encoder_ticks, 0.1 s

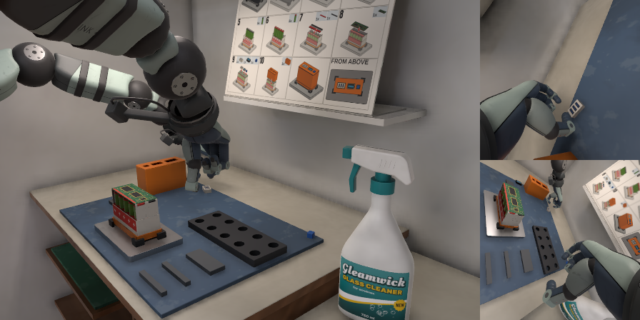R joints 154 45 38 119 36 -16 -52, 474 -175 174, 0 1 -100, 80 60 0, 31, tips 12 9 91, 13 69 92, 6 36 62, -8 34 56. L joints 113 19 32 61 17 -22 -48, 691 196 42, -1 0 -100, -93 38 0, 13, tips 15 -21 91, 14 -57 92, 5 -36 63, -8 -34 55. Torso joints 711. Base. Camera 192 -672 378, 55 79 -28, 81 -58 -2
3797,2565,2484,3396,2456,1865,1461,31,12,9,91,13,69,92,6,36,62,-8,34,56,3332,2266,2416,2737,2240,1800,1507,13,15,-21,91,14,-57,92,5,-36,63,-8,-34,55,711,0,0,2048

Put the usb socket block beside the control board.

3803,2595,2475,3367,2466,1821,1386,31,12,10,91,13,69,92,6,36,61,-8,34,56,3332,2266,2416,2735,2239,1799,1506,13,15,-22,91,14,-57,92,5,-36,63,-8,-34,55,710,0,0,2048
